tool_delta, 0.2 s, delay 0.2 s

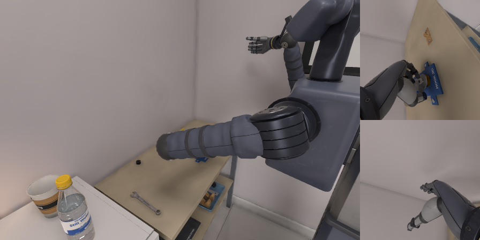R 395 -9 1093, -86 -6 50, 47 26 84, 96, tips 15 -12 123, 21 106 124, 4 106 125, -13 107 122, -28 104 102. L 111 574 862, -51 84 17, -28 3 -96, 10, tips 18 -29 107, 18 -64 108, 7 -43 69, -10 -41 61, -22 -40 55. Base. Camera 603, -1 39 92, 100 1 0

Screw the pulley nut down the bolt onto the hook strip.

R500500500 L501506498454496429499t500499500i500500500m500500505r500500503l501502503 B500500500
